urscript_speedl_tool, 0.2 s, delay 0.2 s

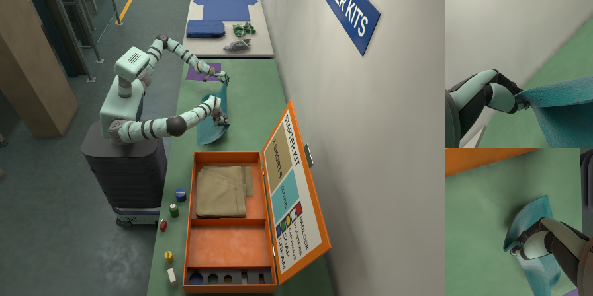R 22 1096 1180, 69 60 41, -63 77 -7, 0, tips 11 34 104, 18 39 104, 3 42 105. L 32 1107 1593, 46 89 0, -89 46 -1, 0, tips 12 -30 105, 18 -42 105, 3 -41 106. Base. Camera 1238, 0 74 67, 100 0 0

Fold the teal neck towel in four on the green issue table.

speedl(in_tool([0.018, -0.004, 0.040, -0.07, 0.02, -0.01]), a=5) # right
rq_move(255) # right
set_thumb([0.000, 0.000, 0.000]) # right
set_index([0.000, 0.000, 0.000]) # right
set_middle([0.000, 0.000, 0.000]) # right
speedl(in_tool([0.004, -0.025, 0.040, -0.05, 0.00, 0.00]), a=5) # left
rq_move(255) # left
set_thumb([0.000, 0.000, 0.000]) # left
set_index([0.000, 0.000, 0.000]) # left
set_middle([0.000, 0.000, 0.000]) # left
set_base([0.000, 0.000, 0.00])
